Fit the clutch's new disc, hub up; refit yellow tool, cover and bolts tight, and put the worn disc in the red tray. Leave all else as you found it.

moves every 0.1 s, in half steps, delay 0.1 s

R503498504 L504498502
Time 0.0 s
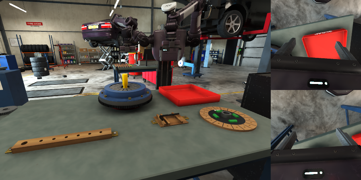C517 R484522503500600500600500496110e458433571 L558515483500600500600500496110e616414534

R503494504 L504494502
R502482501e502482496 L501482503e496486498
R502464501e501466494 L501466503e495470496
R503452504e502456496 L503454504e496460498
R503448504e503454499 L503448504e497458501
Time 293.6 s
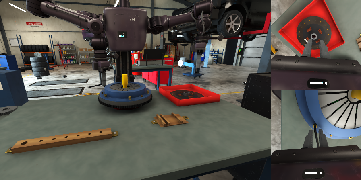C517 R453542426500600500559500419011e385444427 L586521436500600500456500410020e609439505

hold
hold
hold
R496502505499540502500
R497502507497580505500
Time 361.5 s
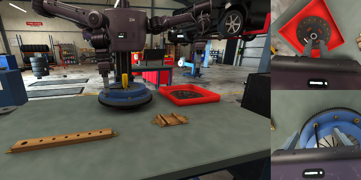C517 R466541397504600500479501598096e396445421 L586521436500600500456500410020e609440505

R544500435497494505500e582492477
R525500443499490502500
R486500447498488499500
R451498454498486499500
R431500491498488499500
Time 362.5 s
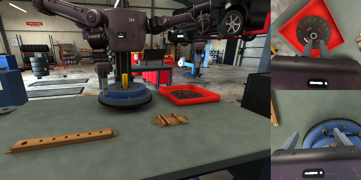C517 R464541392502600498459503591096e399443420 L586521436500600500456500410020e609440505

R566500459502488501500
R527502440500488500500
R473500445498486499500
R432500472498486499500
R429498515499488497500
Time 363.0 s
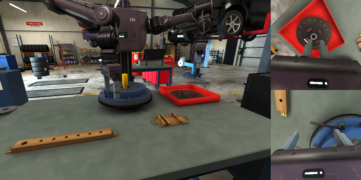C517 R472541380501600499448502585096e413443416 L587521436500600500456500410020e609440505

R447500555500488500500e446494516
R482500567500488500500e472490511
R513500561500488500500
R523496540500492500500
R522492519500496500500
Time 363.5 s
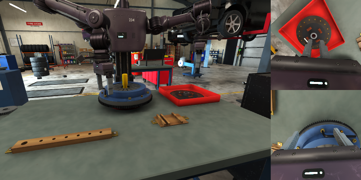C517 R465541394502600498438502579096e401441420 L586521436500600500456500410020e609440505

R534496512500488500500
R552500507500480500500
R558500490500480500500
R550500470500486500500
R524500449500488500500
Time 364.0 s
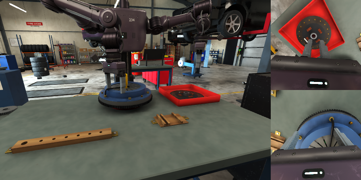C517 R477541393501600499428502569096e411441417 L586521436500600500456500410020e609440505

R493500441500488500500
R457500460499488497500
R430500489500486496500e448492511
R431498520502486486500e417496520
R451496547508488473500e404506529
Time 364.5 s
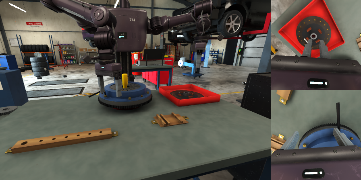C517 R468541385507600500419505559096e404440419 L586521436500600500456500410020e609440505

R478496556509494471500
R499498553508498473500
R510500536
R515498520503500495500
R518494513
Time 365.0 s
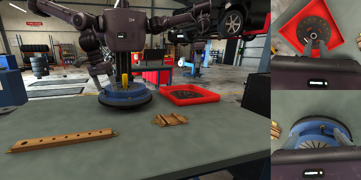C517 R467541396525597507420517557096e390443424 L586521436500600500456500410020e609440505

R517492510
R509494509
R502496505
hold
hold
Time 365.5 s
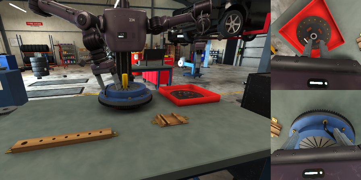C517 R470540397525597507420517557096e391443424 L586521436500600500456500410020e609440505

hold
hold
hold
hold
R499500502
hold
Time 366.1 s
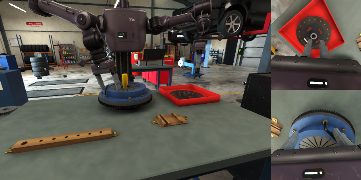C517 R470540397525597507420517557096e391443424 L586521436500600500456500410020e609440505

hold
R497498501
R514500507494488513500
R541506515483468536500
R561506502481462540500e641490455
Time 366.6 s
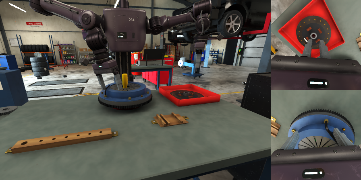C517 R474541398512599504412509547096e402441419 L585521436500600500456500410020e609440505

R561502469489474523500
R528500447496484505500
R467502444498486499500
R430500466501486494500
R426494511506488483500
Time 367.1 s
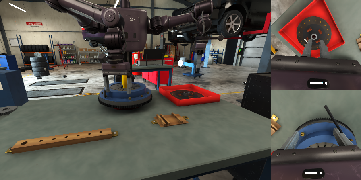C517 R475541387504600500404503529095e411441417 L586521436500600500456500410020e609440505

R444494547508490475500
R476494559510494469500
R502496552510498474500
R513498533504500487500
R518496518
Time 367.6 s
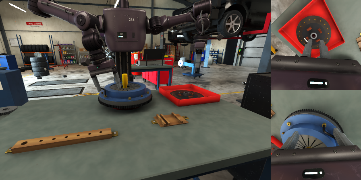C517 R468541399524597508406522526096e390444424 L586521436500600500456500410020e609440505

R519492511
R515492510
hold
hold
hold
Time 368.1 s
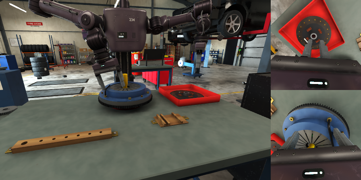C517 R472539401525597508406522526096e391444424 L586521436500600500456500410020e609440505

hold
R503506504491500524500e560480476
R504512506482498547460
R489508504487490536460
R467504500495480515460
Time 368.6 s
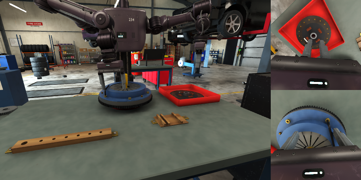C517 R473541401505600500403504523096e403440419 L586521436500600500456500410020e609439505

R448502497498474504460
R445504498500476500460
R468502498500486500460
R491500500500496500460
R504498502502500501460
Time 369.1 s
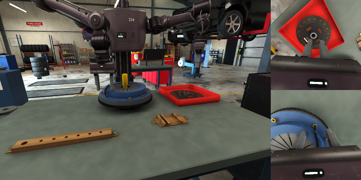C517 R462542400501600500400501505052e399439421 L585521436500600500456500410020e609440505

R504498502502500501460
R499498502500500500470
hold
R499498502498500499500
hold
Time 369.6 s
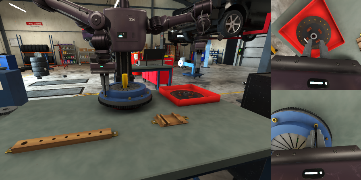C517 R463542400500600500400500505005e400439421 L586521436500600500456500410020e609440505

hold
R502500501502536496500
R505500498504572495500e494514499
R505500498504584495500
R504500495504586495500
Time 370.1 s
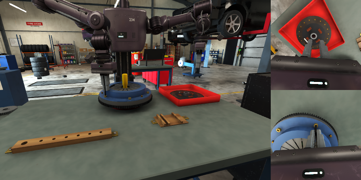C517 R464542400502600502408501540005e399440421 L586521436500600500456500410020e609440505

R504500495502586496500
R504500495501584498500e501514498
R503500495501586498500
R503500495501582498500
R502500496501552498500
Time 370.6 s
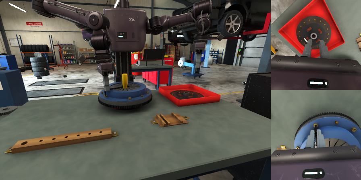C517 R465542399505600500465502594005e397445421 L586521436500600500456500410020e609440505

hold
hold
R500498500500484500500 L478494496501484507500
R499498502498466499500 L452488488502468514500
R499496502498476499500 L433482482505454518500
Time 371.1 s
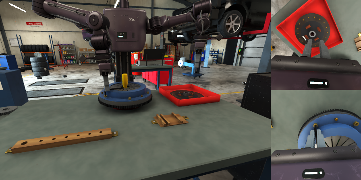C517 R465542399505600500466502594005e396446421 L581520435495600500467499406020e608439503

R499490502 L420478477509444522500
R497480501 L414476476513440524500e486476460
R497468501500498500500 L414476476515440525500e486476464
R498450504500498500500 L416476477516440523500e488492465
R503434504499496497500e497454510 L417476478520440523500e490500466
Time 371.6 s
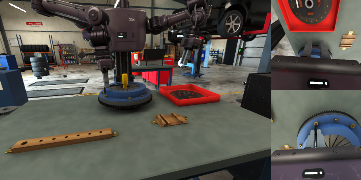C517 R465537398505600500462502592005e396444421 L561514428474597503516508402020e606435496

R521420503497482488500e492444516 L416476477523442522500e489502464
R544418505496464476500e482462518 L416476477525444523500e489506464
R565434507490448464500e473496516 L416474477529444523500
R578454508483438456500e470518512 L416474476531444524500
R583466507475436455500 L416476476534446523500
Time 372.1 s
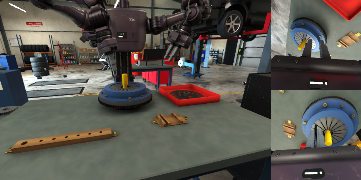C517 R477517399526596499437518575005e391435426 L538508422452588506560537429020e603437487

R583468507469436454500 L416476477536448522500
R582470508464440454500 L417474478539450521500
R581470508460446454500 L422474478537454520500
R563476508466458464500 L435480482532464516500
R542484505474472475500 L454486489525474512500
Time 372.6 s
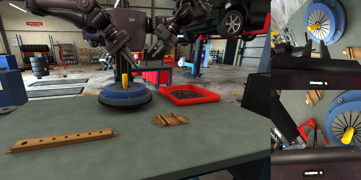C517 R500508401566575497427566516005e384443428 L514501414432573508572568484020e599444476

R521492503486486487500 L476492495513486506500
R507496503
R501498503 L501498503499500502500
hold
hold
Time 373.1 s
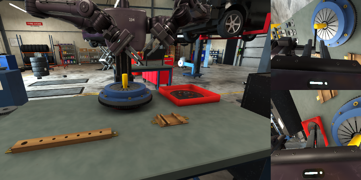C517 R503507401571571497430571508005e384444428 L511500413429570508570571492020e599446475

hold
L485512504
L470526503501498498500
L467530504
L471526506
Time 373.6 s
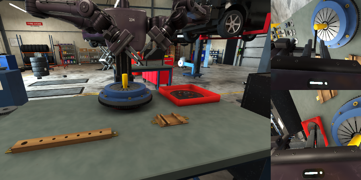C517 R503508401571571497430571508005e384444428 L507504413430571508571571493020e598447473

L480518506
L488512506
hold
L498500504
L499498502500500500480
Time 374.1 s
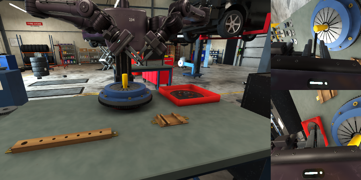C517 R503508401571571497430571508005e384444428 L503508414430571508571570493020e597450471

hold
hold
hold
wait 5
R498498504498500499515
hold
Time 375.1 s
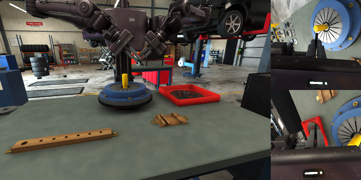C517 R503508401571570497430571508005e384444428 L503508414430571508571571493006e596450471

hold
hold
hold
hold
R499496502
R488486503
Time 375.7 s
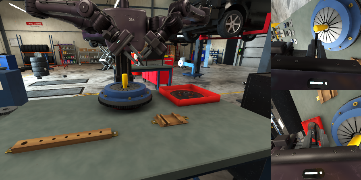C517 R503508401571570496430571507020e383444428 L503508414430571508571570493006e596450471

R471472504
R444454506500500504500e462480533
R413446510500500509500e452474550 L499500502496502498500
R394470514499496521500 L509510491490510493500
R383504517499494535540 L525522474480520486500
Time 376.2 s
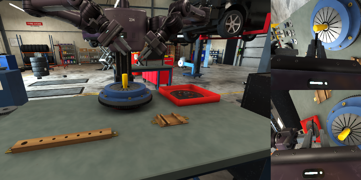C517 R488498402567574496426567507020e374441436 L503509413431572508571570490006e596450471

R379524517499494544540 L548540450468536474500
R377530517498492546540 L564556431458552462500e444446446
R374530517498490546540 L569558425458560458500e428444441
R373528519500490547535e494482513 L571558425461564457500e421456442
R374526522500492547500e501468512 L572558428467566458500e411466444
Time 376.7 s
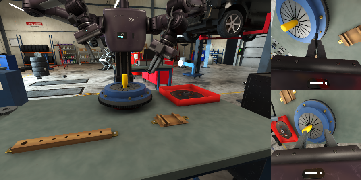C517 R454504406534594498406534500053e367438446 L518522397458591506571537440006e585440460

R379524522500492547500e503466512 L574560429472568456500e405482444
R401518517502492538500e504476506 L569566433480564459500e404512445
R429514510502494528500e507476503 L560574440487558463500e415546451
R462508506501498516500e509478500 L541590460492540474500e440578463
L522600482495522487500e462592477
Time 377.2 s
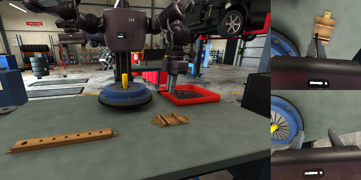C517 R428510410502600500400502494066e366432450 L536541378496600501529502404006e561439446

L511582496496508494500e477574487
L505554504e484550492
L499524506
L499508506500500500500
hold
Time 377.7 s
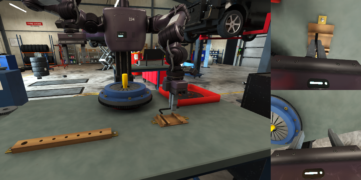C517 R427510410500600500400500494066e366430450 L538557376500600499524499403006e556455443

hold
hold
hold
R505498504
R505496504 L504498506
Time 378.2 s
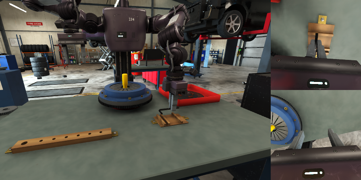C517 R427510410500600500400500494066e366430450 L538557376500600500524500403006e556455443

hold
hold
hold
L501514503
L503528504
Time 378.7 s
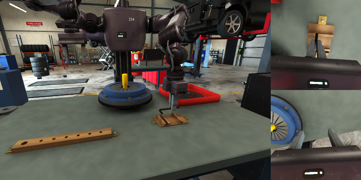C517 R428510410500600500400500494066e367430450 L538557376500600500524500403006e556455443

L502530505
L501522503
L503514504
L502508505500500500514
hold
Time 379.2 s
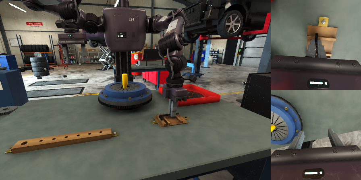C517 R428510410500600500400500494066e367430450 L538564376500600500524500403006e554460442

hold
hold
hold
hold
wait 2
L501482503
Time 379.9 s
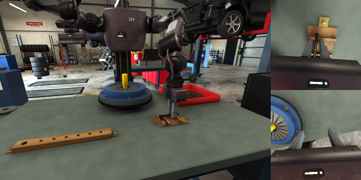C517 R428510410500600500400500494066e367430450 L538564376500600500524500403020e554460442

L503460504500500500540
L505422507500500500540
L509392518499500502540
R502498505 L524390543499500502540
L542406571500500500528e580428545
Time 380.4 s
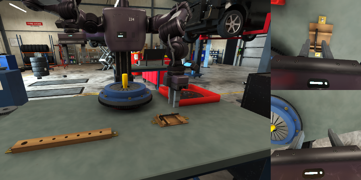C517 R428510410500600500400500494066e367430450 L539549377500600500524500403038e561450444

L553424589
L556440596
L546456580
L532470558
L517484530
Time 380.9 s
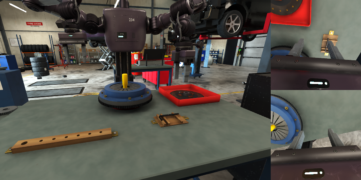C517 R428509411500600500400500494066e367431450 L552528400500600499524499403066e587434464

hold
hold
hold
hold
hold
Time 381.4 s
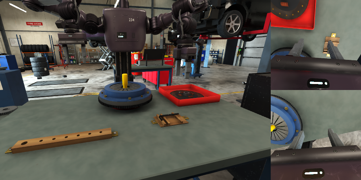C517 R428510410500600500400500494066e367431450 L553527402500600500524500403066e587434464

hold
hold
hold
hold
hold
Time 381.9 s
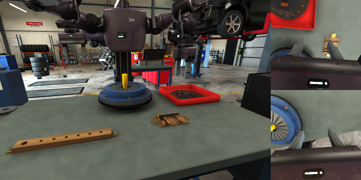C517 R428510410500600500400500494066e367431450 L553527402500600500524500403066e587434464

hold
hold
hold
hold
hold
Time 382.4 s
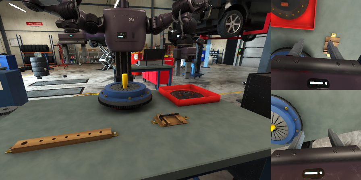C517 R428510410500600500400500494066e367431450 L553527402500600500524500403066e587434464

done
